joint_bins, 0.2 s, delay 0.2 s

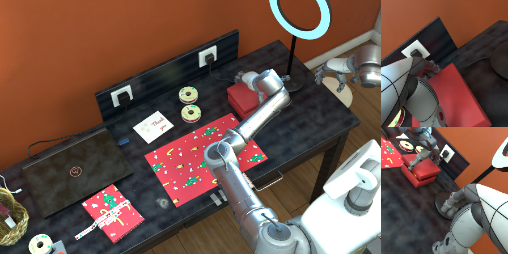R joints 32 89 -21 131 78 -64 33, 553 -369 163, 0 0 -100, 94 35 0, 63, tips 12 11 134, 25 91 136, 7 91 135, -11 91 131. L joints 76 9 -63 75 32 -84 77, 735 -148 77, 7 -4 -100, -100 0 -7, 104, tips 8 20 128, 25 -122 128, 6 -122 129, -11 -122 126. Torso joints 553. Camera -292 665 1639, 52 -27 -81, -51 -86 -4

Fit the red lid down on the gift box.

128 128 128 128 128 128 128 155 128 128 128 128 128 128 128 128 128 128 128 128 128 128 128 128 128 128 128 255 128 128 128 128 128 128 128 128 128 128 128 128 128
